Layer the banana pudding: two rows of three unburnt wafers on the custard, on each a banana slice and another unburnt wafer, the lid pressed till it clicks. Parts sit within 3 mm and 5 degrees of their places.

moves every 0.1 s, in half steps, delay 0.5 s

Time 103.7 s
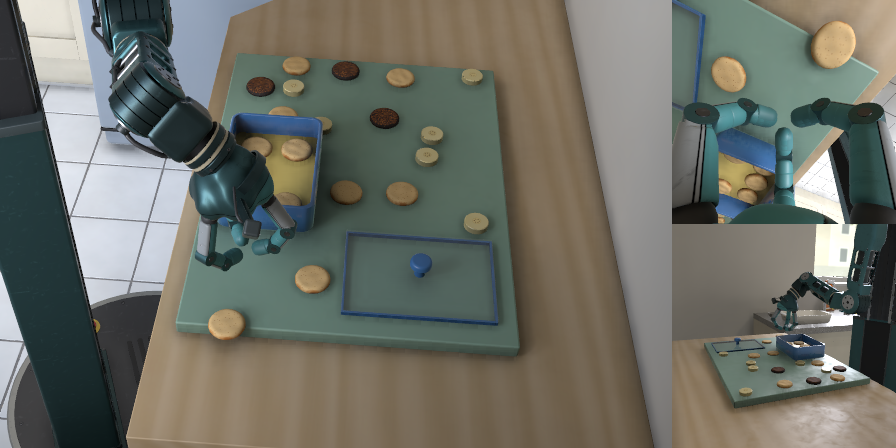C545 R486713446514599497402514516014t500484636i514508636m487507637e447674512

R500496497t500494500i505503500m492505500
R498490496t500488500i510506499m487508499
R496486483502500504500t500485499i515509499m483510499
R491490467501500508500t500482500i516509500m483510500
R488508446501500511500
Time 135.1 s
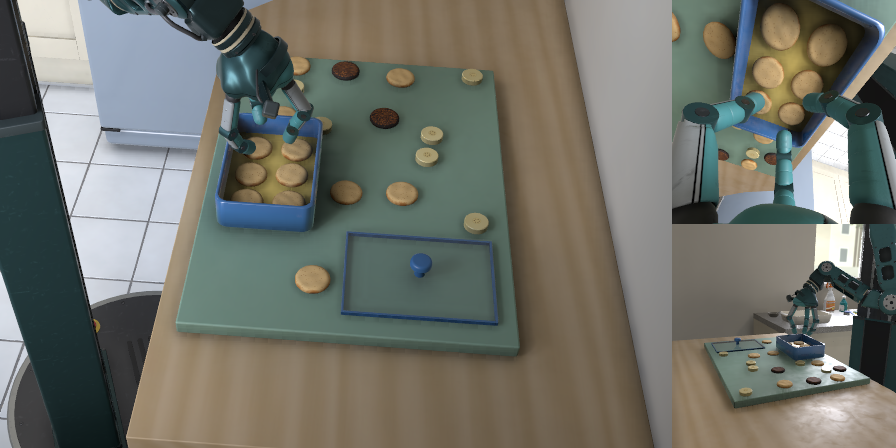C545 R490704493511599508403509524045t500468653i527516652m473515652e431671542

hold
R502508501
R503518503
R503528503
R502530501
R500526500
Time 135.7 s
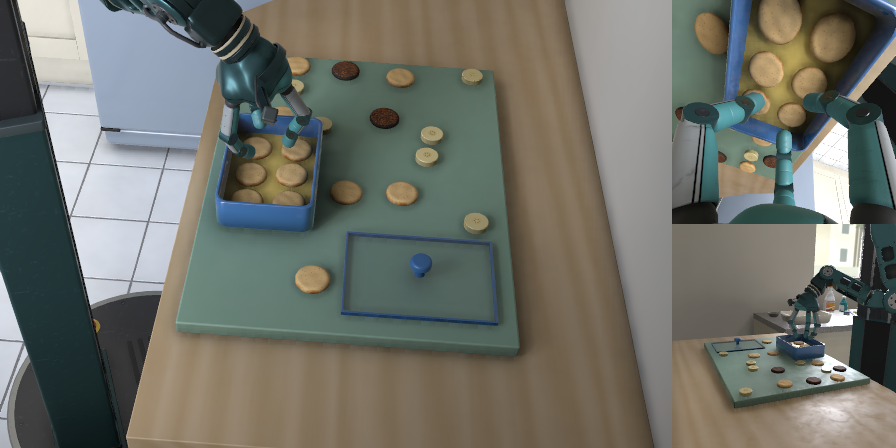C545 R490707494512599509403509524046t500468653i527516652m473515652e428670545

R500520500
R500514500
hold
R500504500
hold
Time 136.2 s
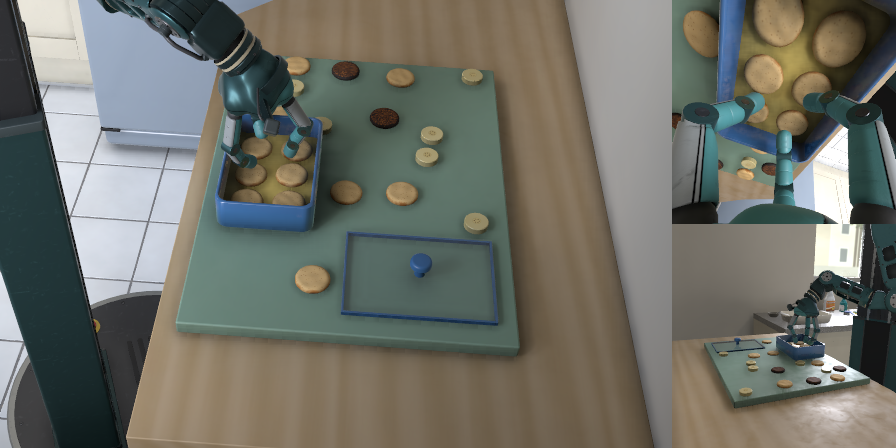C545 R490712495512599509403509524046t500468653i527516652m473515652e427669545

R500502503
R502502504i502501501
R500502506i502501502
R499502507
hold
R498504506
R499504504i503502501
